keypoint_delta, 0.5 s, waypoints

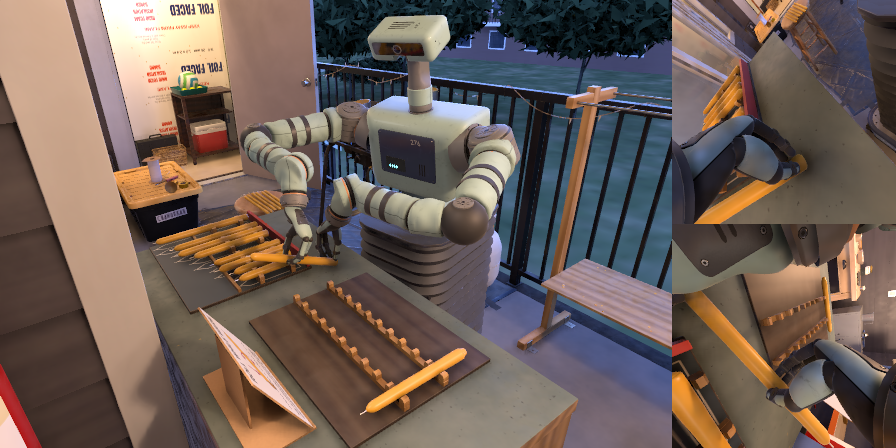R -132 520 900, -49 86 -13, 62 24 -75, 14, tips 13 25 104, 18 53 105, 4 53 105. L -37 581 1003, 8 98 -19, 75 -18 -64, 8, tips 12 -29 105, 18 -49 106, 4 -50 106. Base. Camera 1468, -2 44 90, 100 4 0

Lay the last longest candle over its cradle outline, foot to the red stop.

R521516467474471548450475569t501519493i499487495m500494498 L530500468443510551458495544t500496499i500500500m500502499
